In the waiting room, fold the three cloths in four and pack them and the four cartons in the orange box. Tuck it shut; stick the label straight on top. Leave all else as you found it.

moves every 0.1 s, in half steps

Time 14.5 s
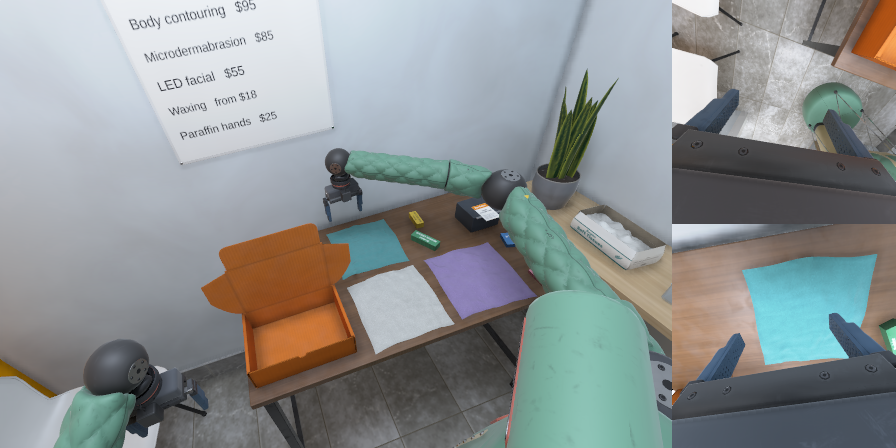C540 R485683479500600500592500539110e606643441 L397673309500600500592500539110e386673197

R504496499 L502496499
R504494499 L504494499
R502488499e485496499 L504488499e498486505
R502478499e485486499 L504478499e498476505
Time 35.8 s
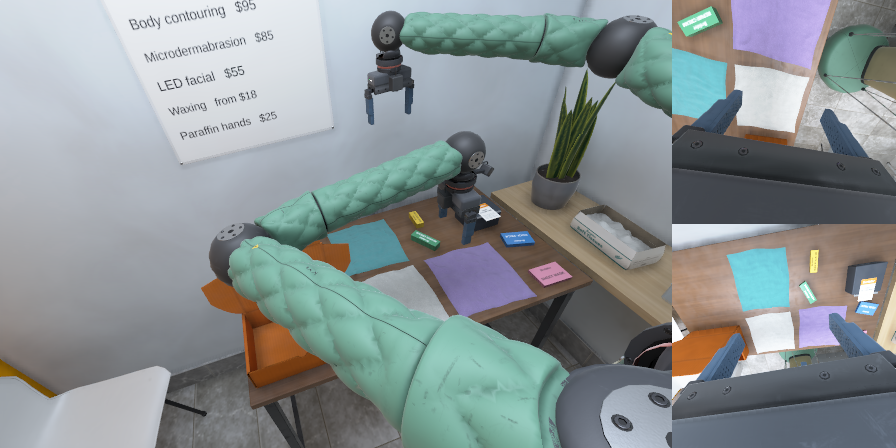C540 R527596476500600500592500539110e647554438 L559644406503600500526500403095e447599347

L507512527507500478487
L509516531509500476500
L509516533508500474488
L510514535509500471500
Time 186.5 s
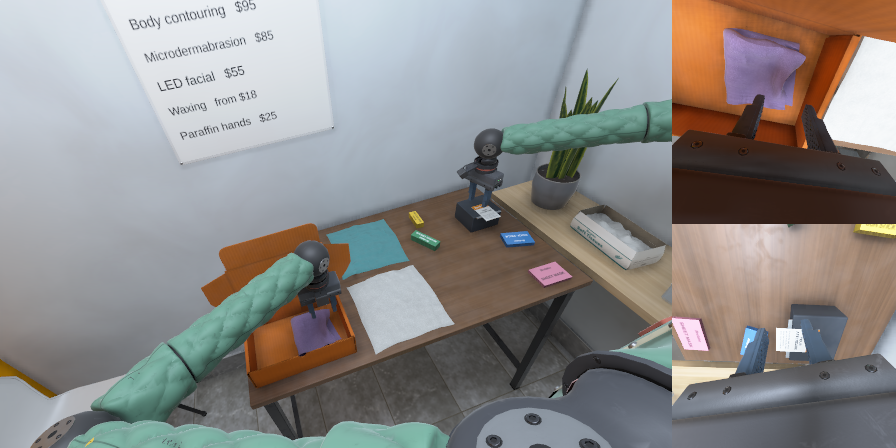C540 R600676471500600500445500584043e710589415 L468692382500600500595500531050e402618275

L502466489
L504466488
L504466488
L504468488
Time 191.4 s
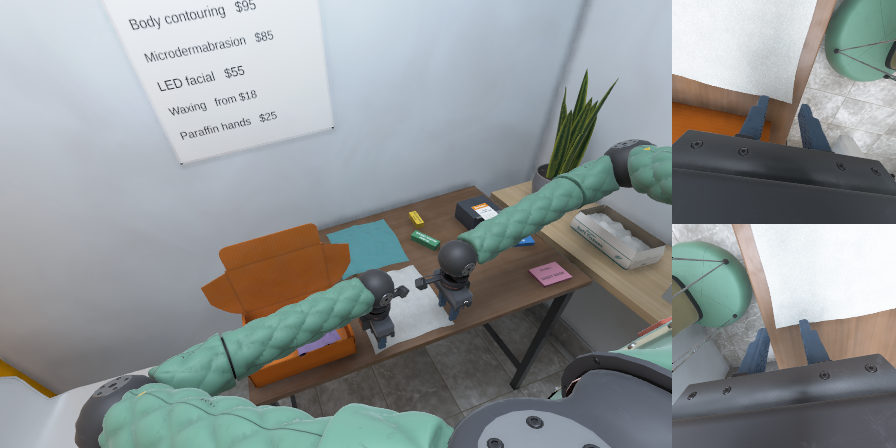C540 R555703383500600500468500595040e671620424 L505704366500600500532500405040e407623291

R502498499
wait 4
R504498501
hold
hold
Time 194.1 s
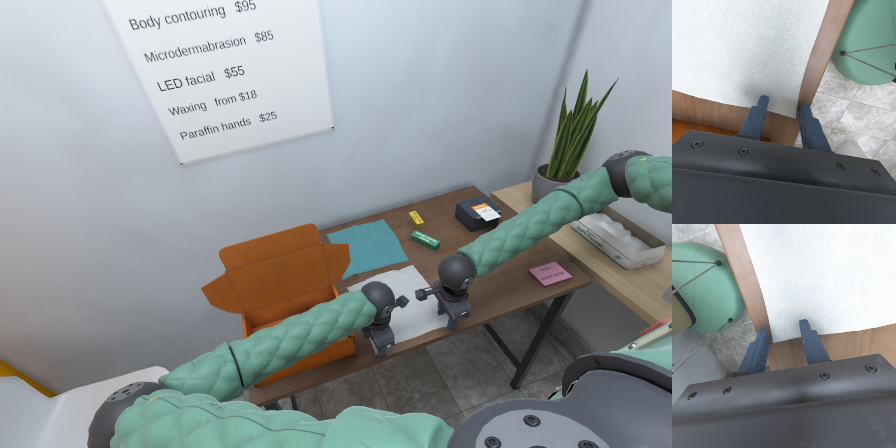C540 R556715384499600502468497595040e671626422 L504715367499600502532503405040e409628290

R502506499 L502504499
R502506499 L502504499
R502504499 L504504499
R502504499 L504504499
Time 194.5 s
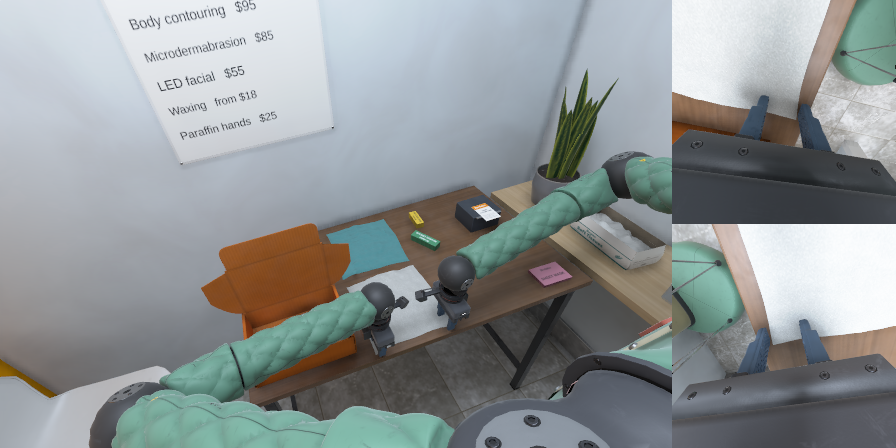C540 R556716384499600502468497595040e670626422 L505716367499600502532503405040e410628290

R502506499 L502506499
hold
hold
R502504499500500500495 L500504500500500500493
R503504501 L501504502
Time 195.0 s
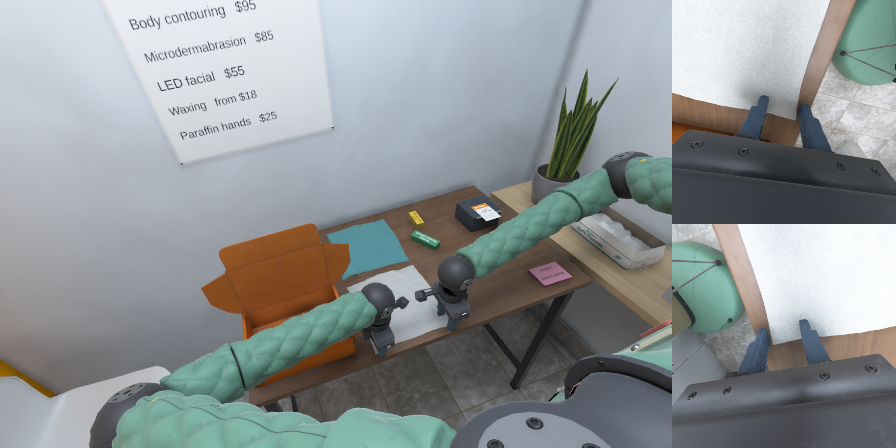C540 R556716384499600502468498595040e670626422 L505716367499600502532502405040e410628290

R501504502501500502490 L501502504502500499490
R501504502 L501502502
R501504502500500500493 L501502502500500500494
R501504504
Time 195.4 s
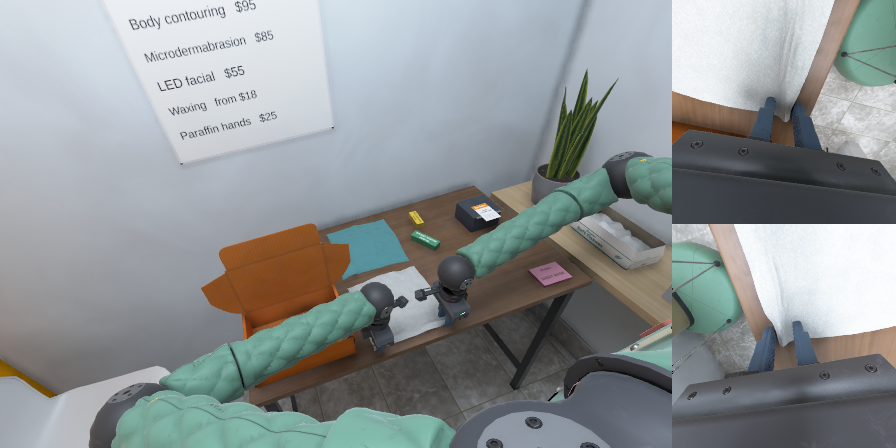C540 R555716385499600503468497595023e670626422 L504716368499600503532503405024e410628290

R501502502500500500497 L501504502498500501495
R501504504 L499504503
R501504504498500501494 L499504503500500500496
L499502503
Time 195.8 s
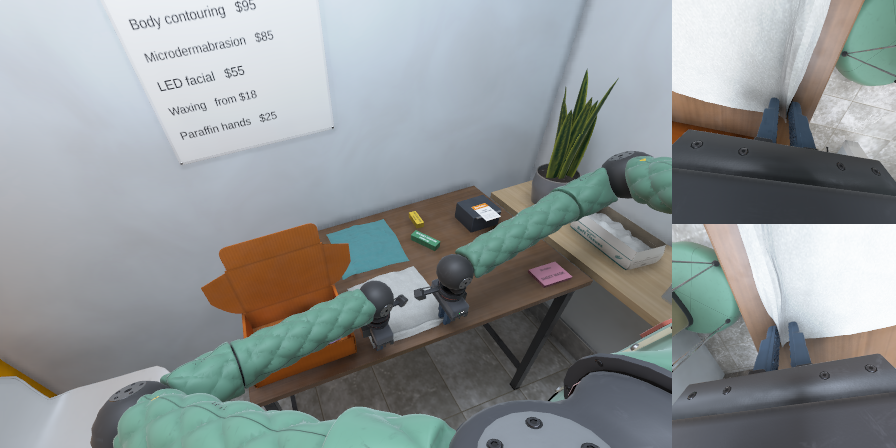C540 R555716385499600503468497595014e670626422 L504716368499600503532503405015e410628291

R501504502500500500496 L499502503500500500496
R501504504 L499504504
R501504504500500500497 L499504503500500500497
L499504503
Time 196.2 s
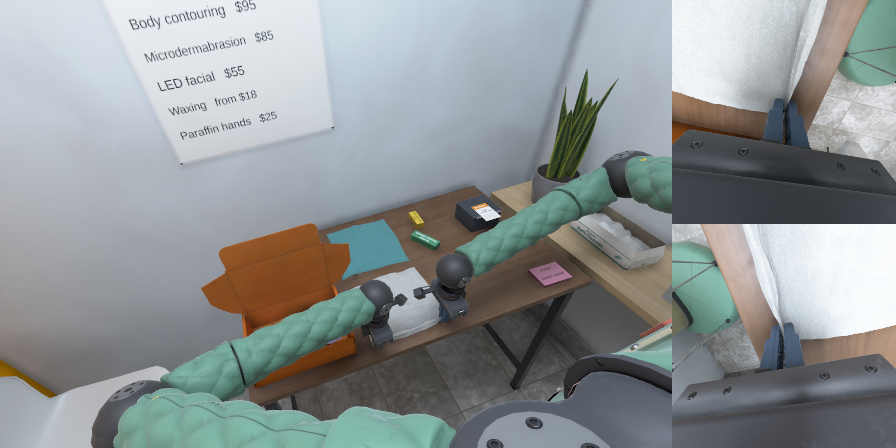C540 R555716386499600503468497595004e670626422 L504716369499600503532503405005e410628291

R501502504 L499504503
R501504504 L499502504
R501504504
L500504500
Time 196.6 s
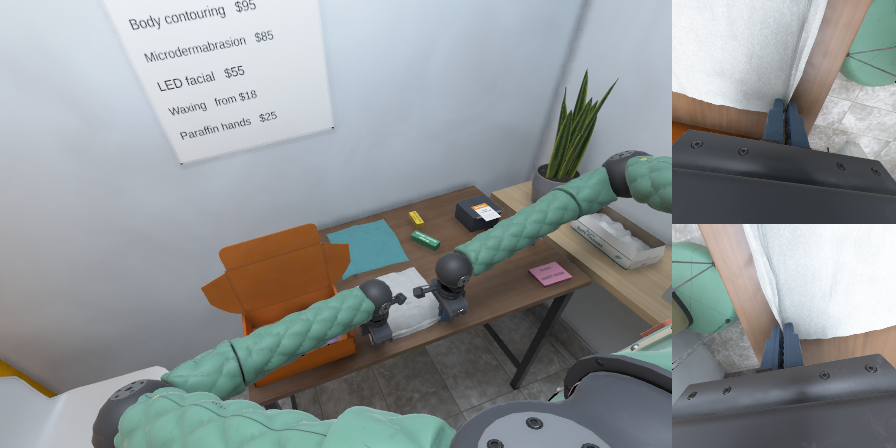C540 R555716387499600502468497595003e670626422 L504716370499600503532503405005e410628291

hold
hold
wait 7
R501492502500502500500 L501492502
R500480506 L499480504498500501500
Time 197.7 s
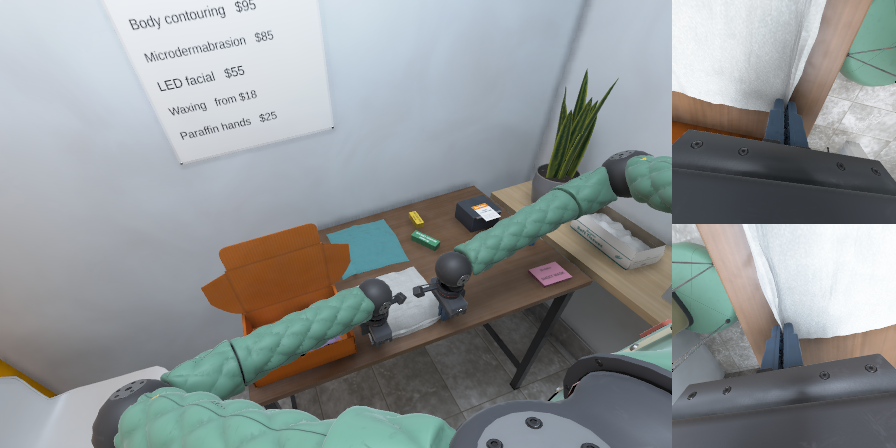C540 R554715387499600502469497595002e670626422 L503715370499600503532503405003e410628291

R501460508497502499500 L499460511497500499495
R503446509 L502446512497500499500
R504436511497500499500 L503436516496502501500
R505432515497502499500 L506432517496502501500
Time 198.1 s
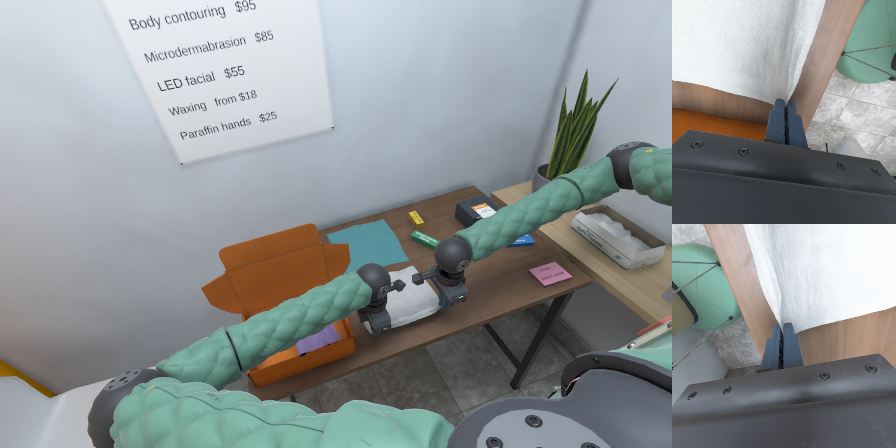C540 R555704390500600501469499595002e672621424 L504704373499600500531500405002e409624294

R509432520e510460511 L509432520
R512434523e514458510 L512434523
R515436526e519462506 L515436526
R520436527e525462504 L521434531
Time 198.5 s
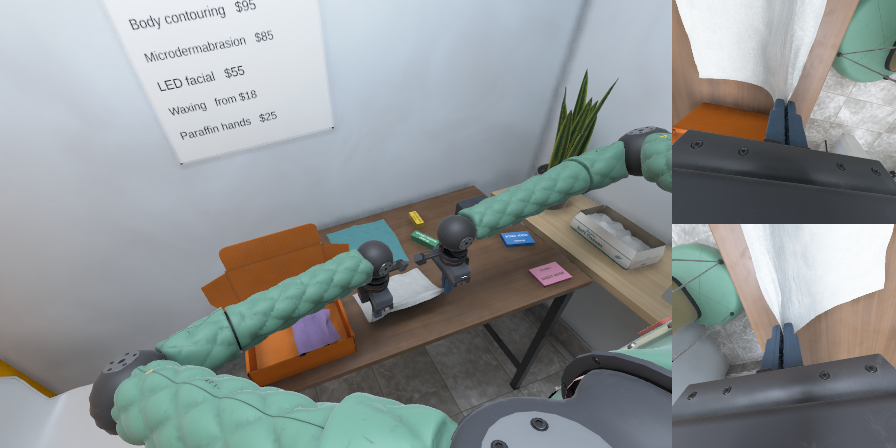C540 R557691395500600500470500595002e676613425 L506691379500600500531500405002e409620299

R526438527e530460502 L527438529
R528440526 L529440528
R530440526 L530442526
R532442520 L532442520e514480548
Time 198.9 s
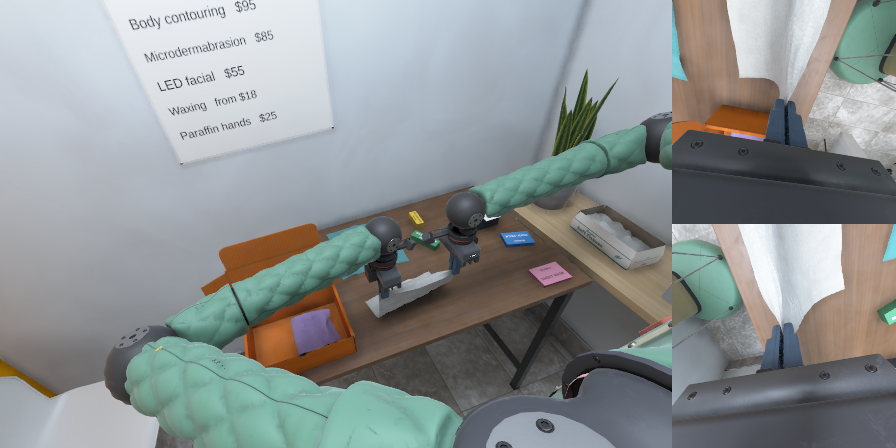C540 R563679401500600500470500595002e683604425 L512679384499600500531500405002e412616308

R537442515 L534442514
R539438510 L539438510
R545436501 L545436501
R547440496 L550438498
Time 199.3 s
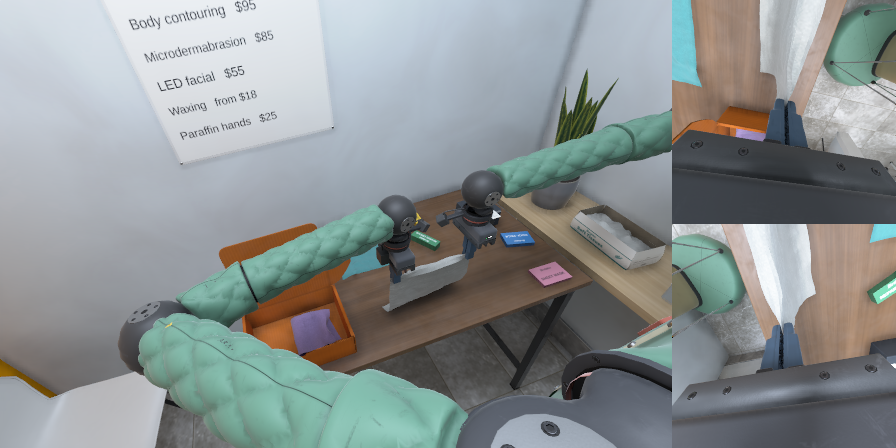C540 R571666402500600500470500595002e693597423 L520666386499600500531500405002e415612316

R550444491e545466484 L552444492
R554450490 L554450490
R554464485 L553464488
R554480484 L554480484499500498500
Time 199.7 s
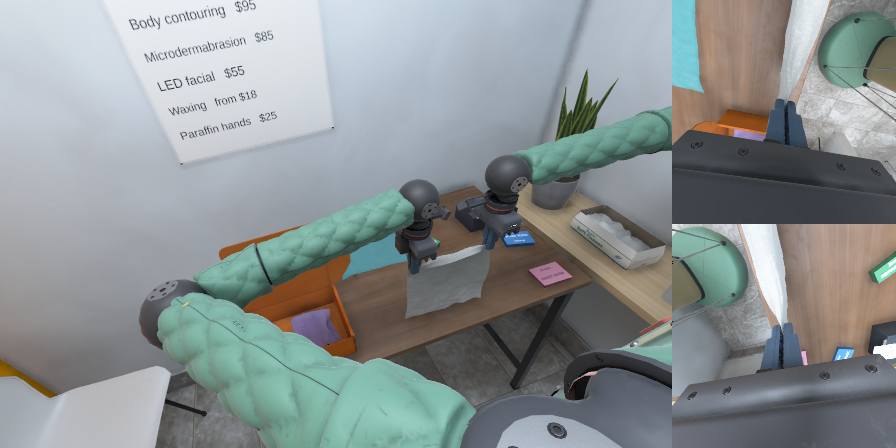C540 R582658400500600500470500595002e705591418 L531658384499600500531500405002e420609325

R554488479 L556490478
R556494472 L557494474
R555496468 L557498468
R552498467 L552498467
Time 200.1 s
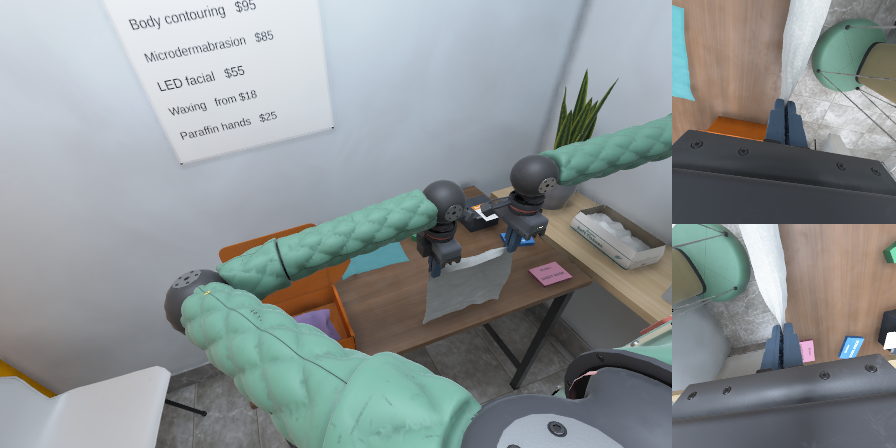C540 R594657395500600500470500595002e717589411 L543657379500600500531500405002e426612333

R543498470 L543498470
R530498477 L530498477
R513498487 L513498487
L502498495
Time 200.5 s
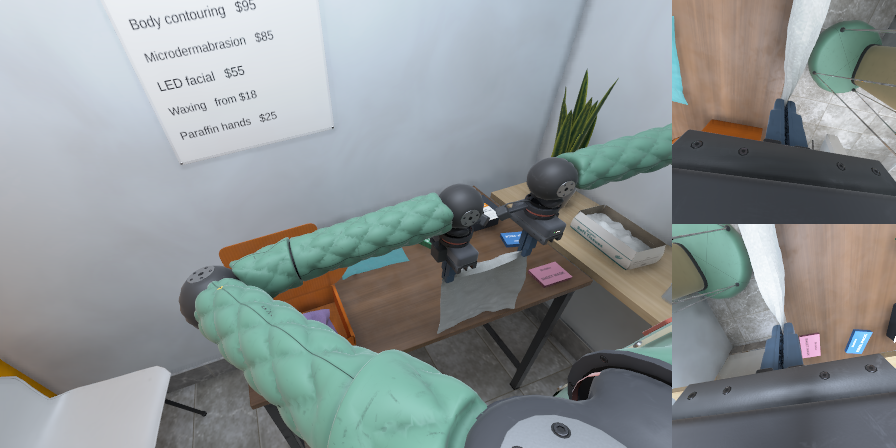C540 R600657391500600500470500595002e723589406 L549657375500600500531500405002e430614337

hold
hold
hold
hold
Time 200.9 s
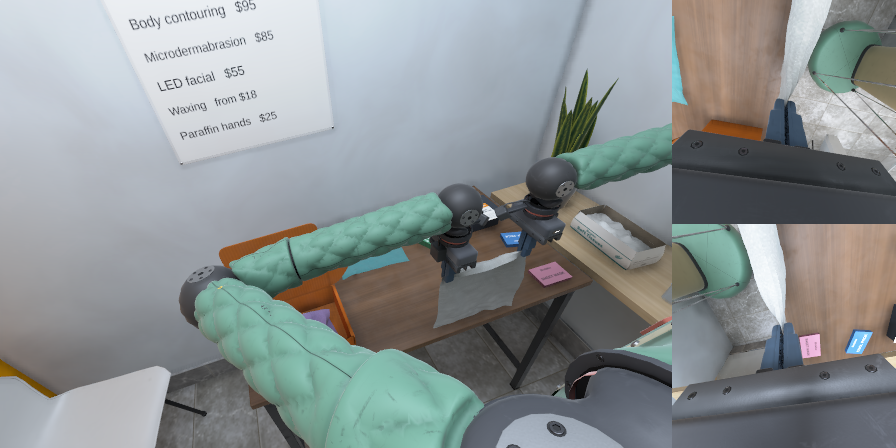C540 R599657392500600500470500595002e723589406 L549657376500600499531499405002e430614337

hold
hold
hold
hold
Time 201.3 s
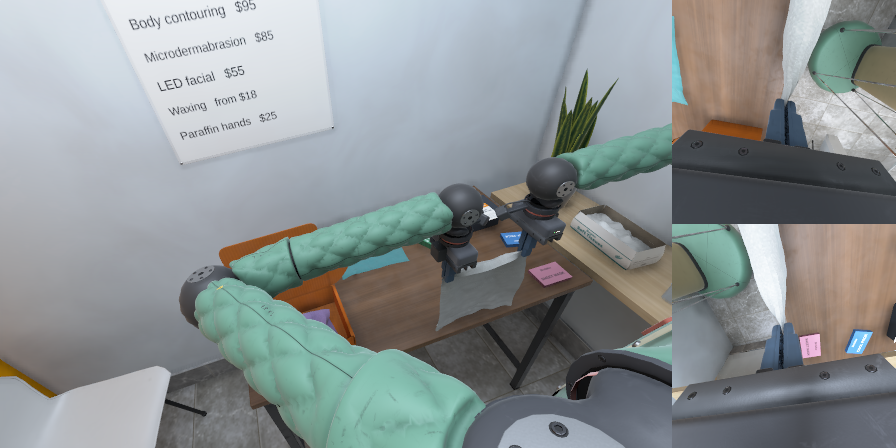C540 R600657392500600500470500595002e723589406 L549657375500600499531500405002e430614337

hold
R496496495 L497498497
hold
hold
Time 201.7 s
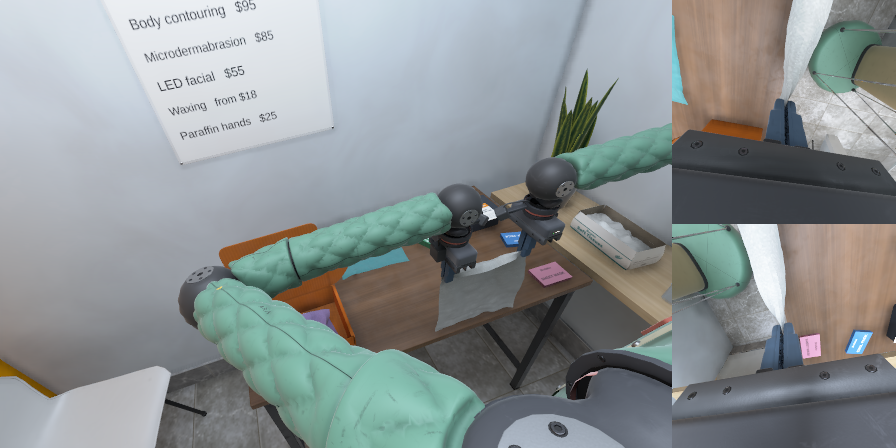C540 R599657391500600500470500595002e723589407 L548657375500600499531499405002e430614337

hold
hold
hold
hold
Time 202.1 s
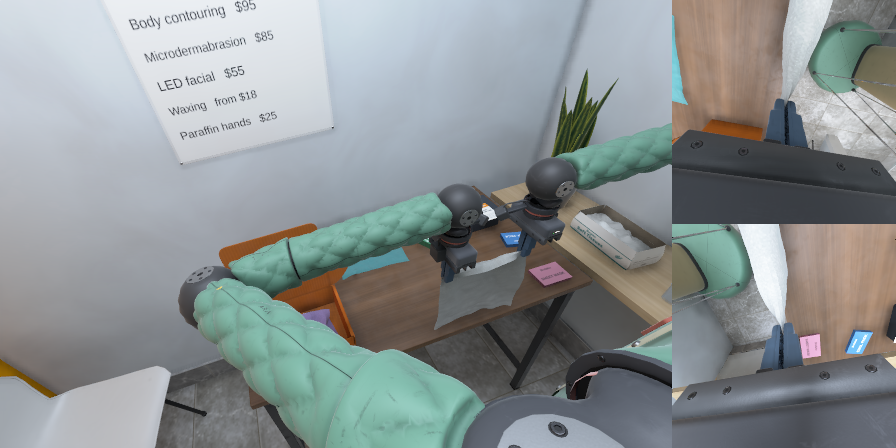C540 R599657391500600500470500595002e723589407 L548657375500600499531499405002e430614337

R499506498500498500500 L499506496
R497516499 L499514496e499502498
R497524503 L498522501
R495528510e491508505 L494528508502500499500
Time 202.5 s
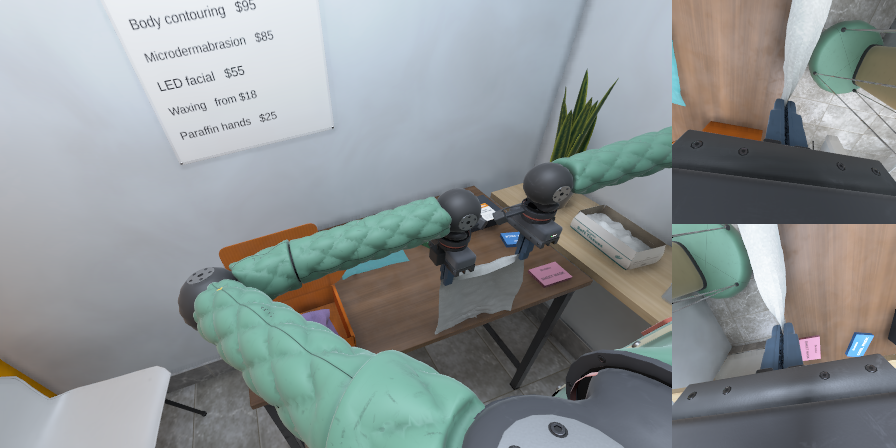C540 R599661392500600500469500595002e722591407 L548661376500600500531500405002e430614336

R491530522e488506508 L491532518
R488530532 L487530530
R486528534 L485528535
R486526534 L486528534
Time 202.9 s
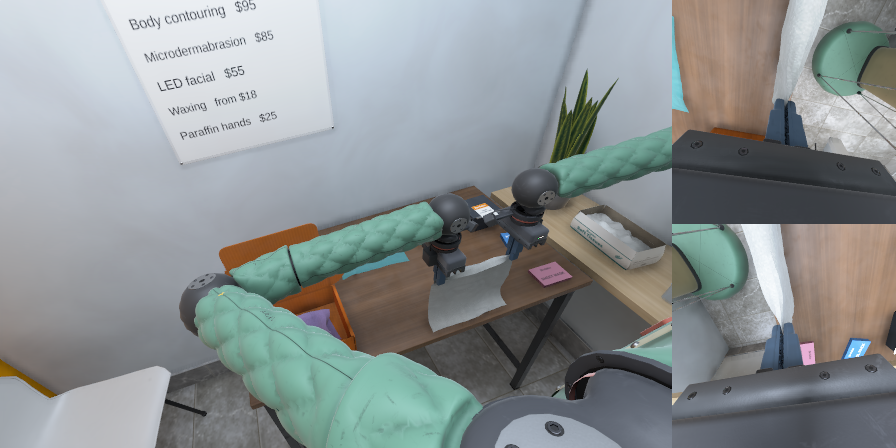C540 R597668399500600500469500595002e721592408 L546668383500600500531500405002e429617335

R486526534 L486528534
R486526534 L486526534
R485524535 L486524534
R485524535 L487524536
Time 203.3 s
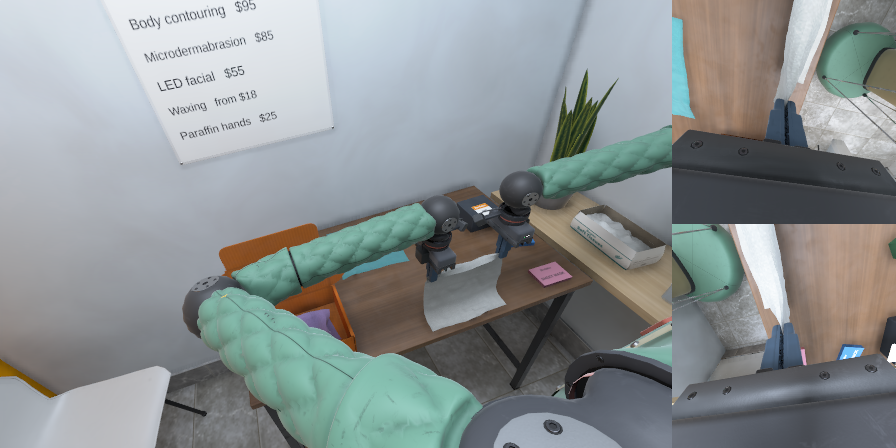C540 R594674407500600500469500595002e718595410 L543674390500600500531500405002e430619335

R485524537 L485524537
R485524537 L485526537
R485524537 L485524537
R486524534e473508514 L487524536
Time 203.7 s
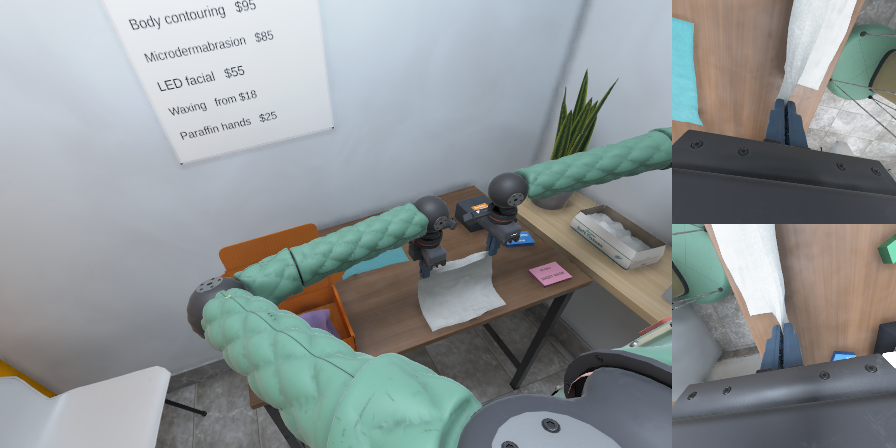C540 R591680415500600500469500595002e715597411 L540679399500600500531500405002e431621335

R485524537 L487524536
R485522537 L487524536
R487522536 L485522537
R485522537 L485520537
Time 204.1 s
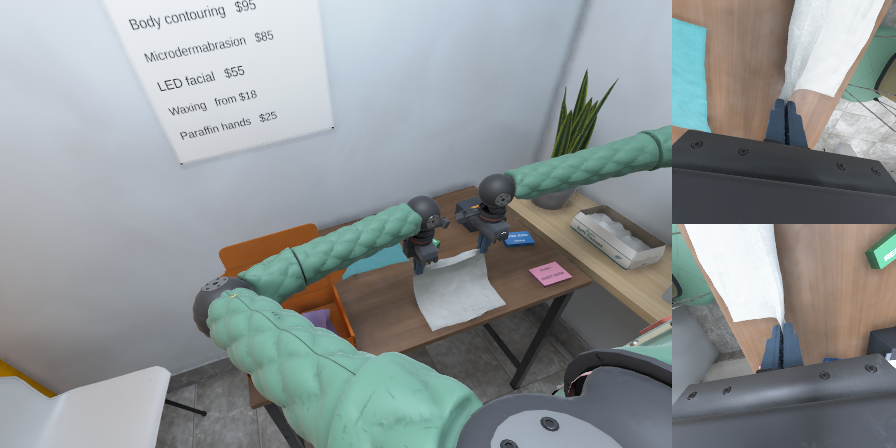C540 R589684422500600500469500595002e711598413 L538684406500600500531500405002e433622337

R485522537 L485520537
R485522537 L485522537e513502514
R485520537 L485522537
R485520537 L486520539
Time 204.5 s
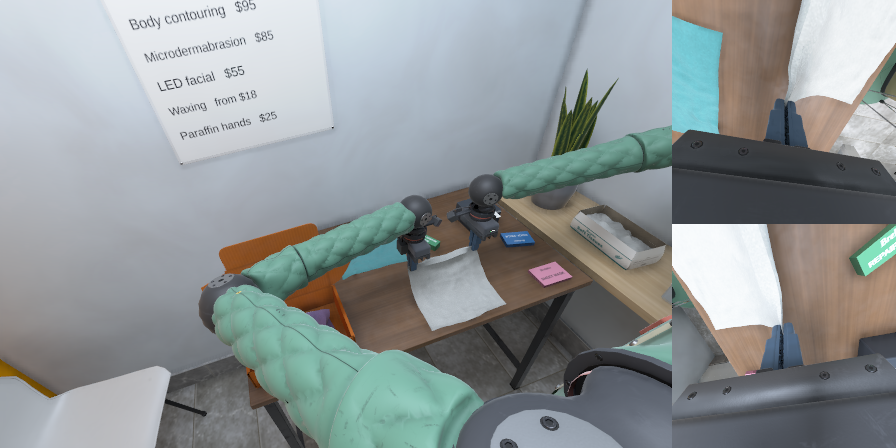C540 R586690432500600500469500595002e707601415 L535690415500600500531500405002e435622338

R487518536 L487518536
R488516534e473504514 L486516532
R490510525e477502512 L490512525
R491506516 L491506518
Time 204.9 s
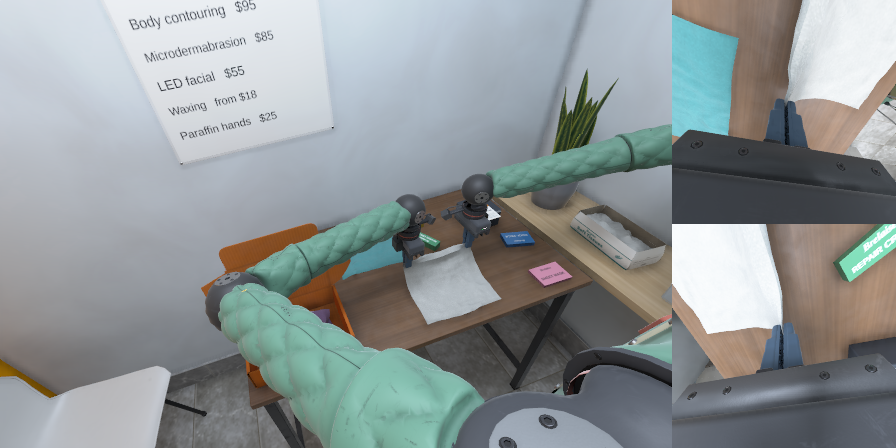C540 R584694439500600500469500595002e703601417 L533694422500600500531500405002e437623340

R496502506 L496502508
hold
hold
hold
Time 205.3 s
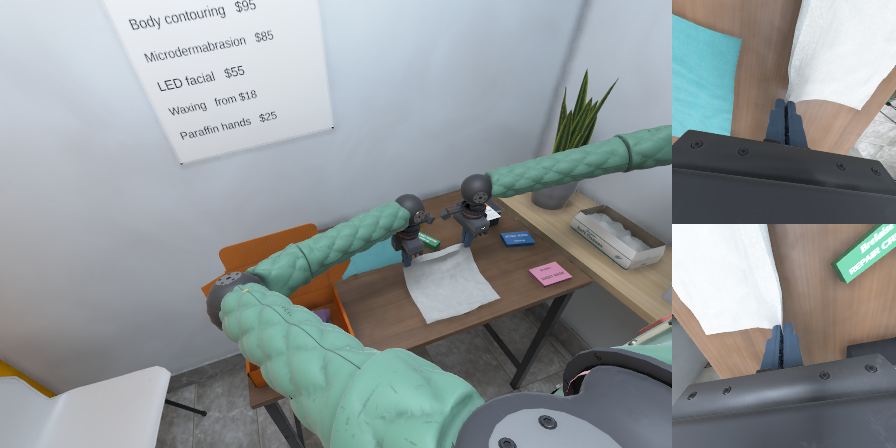C540 R584694439500600500469500595002e703602417 L533694423500600500531500405002e437624341

hold
R503498490 L503496490501502502500
R506496481 L506496481
R510494469 L509494471
R512494462 L512496462
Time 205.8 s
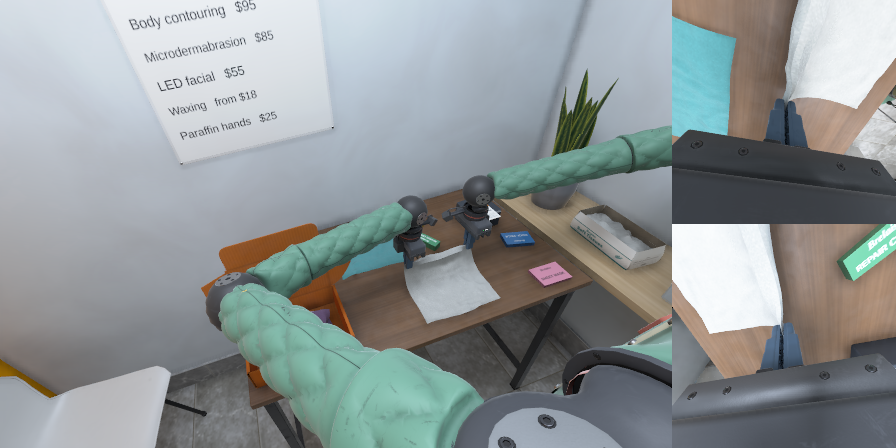C540 R585694436500600500469500595002e704602417 L534694420499600501530501405002e437624340

R514494455500502500500 L515496457500502500500
R516496454 L514498455
R518498454 L514498455497502499500
R514500455 L514502455
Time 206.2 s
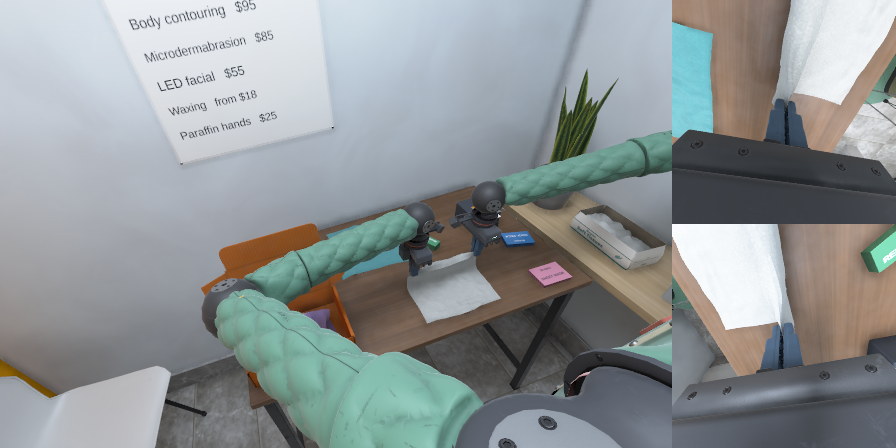C540 R588694427500600500470500595002e708602414 L537693412499600500529500404002e435625337

R513508453 L514510455500502500500e500508494
R512518456 L515516457
R513524457 L513522457
R512528460 L511528458
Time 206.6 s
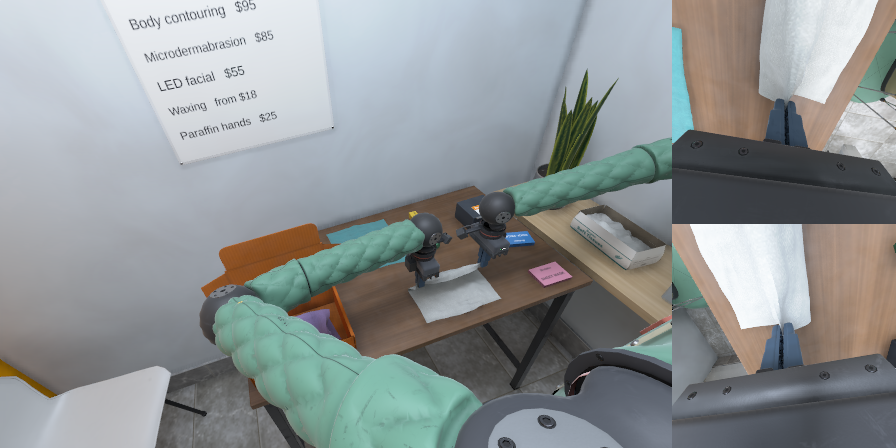C540 R591697418500600500470500595002e711604412 L540697403499600500529500404002e434627335

R510530463e496512499 L508532461
R510532463 L508534463
R508532468 L508534468
R510538469 L508536470
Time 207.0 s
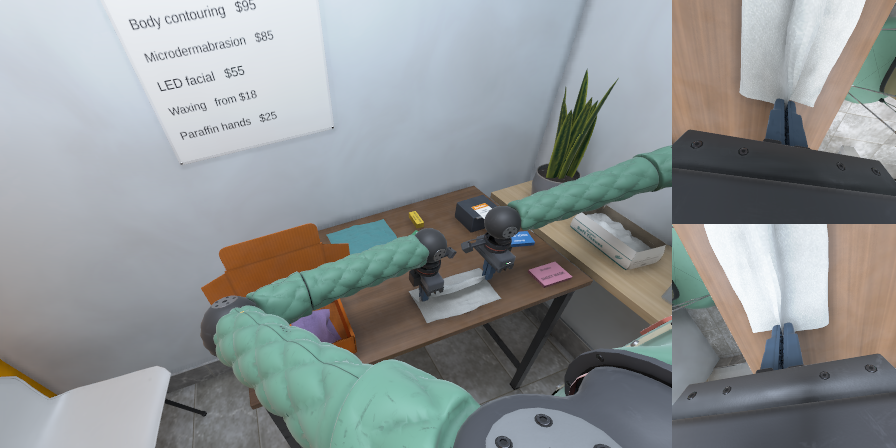C540 R593704411500600500470500595002e712607411 L542704396499600500529500404002e434632332

R508538474 L508536474
R505534479 L505534479
R502526487 L503528484
R502520489 L502520489
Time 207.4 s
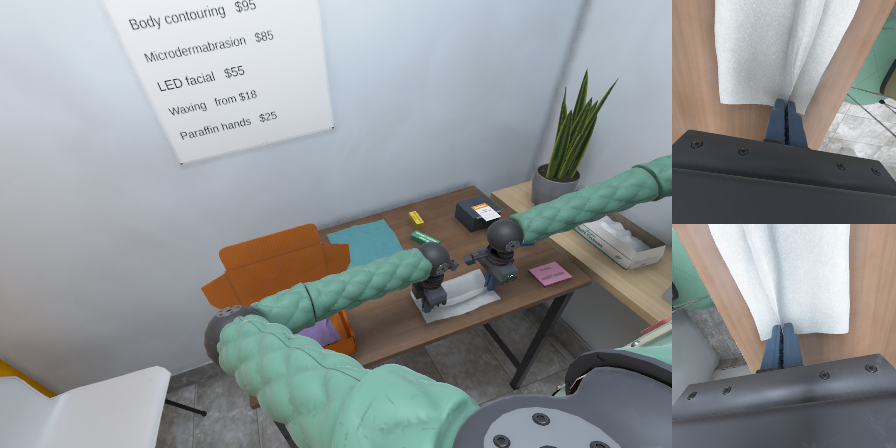C540 R594712407500600500470500595002e712611410 L543712391499600500529500404002e435636330

L500508494
hold
R499498498 L499498498
hold
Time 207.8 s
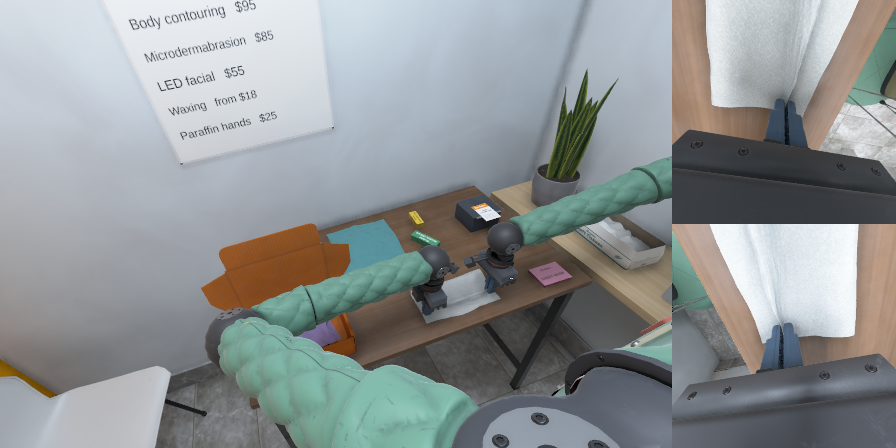C540 R594713407500600500470500595002e712612409 L543713391499600500529500404002e435637329

hold
hold
R500498494502502499508 L500500494500500500510
R501500491502502499518 L501500491499498498518
R502500487 L502500487
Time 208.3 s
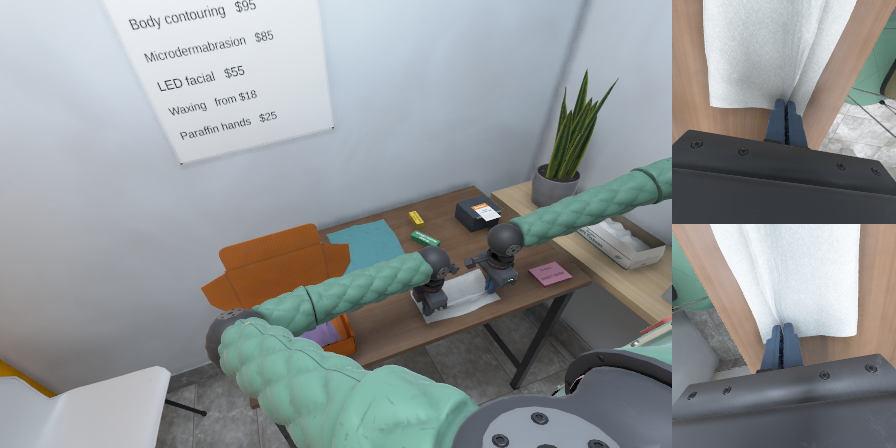C540 R595714406500600500471500596006e712612409 L543714390500600500529500404004e435638329

R504498486500500500525 L502498487500500500527
R504496486 L504498486
R504496486499500498511 L504496486500500500511
R503496484 L505496483
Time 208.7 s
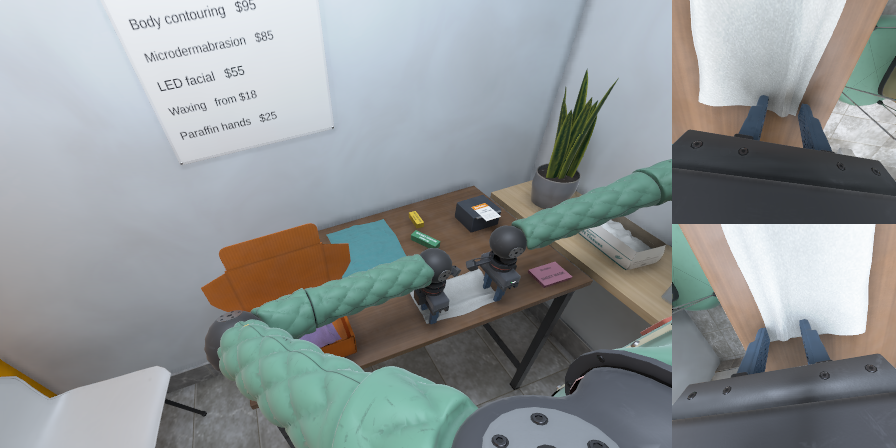C540 R595714404500600500471500596042e712613409 L544714388500600500529500404042e435638328

R503496484500500500500 L503496484e501498502
L502498489e501498504
Le501498504
R499498498
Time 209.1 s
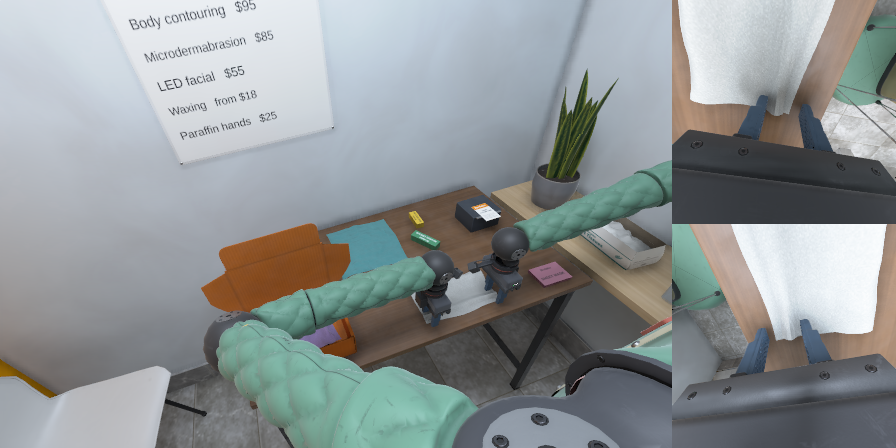C540 R596713402500600500471500596042e713613408 L545713386500600500529500404042e435638328

hold
R499494496 L499494498
R501478496 L499476498
R501458496 L501456496502500499503
R501440496500502500500e506474504 L501442496502496499500
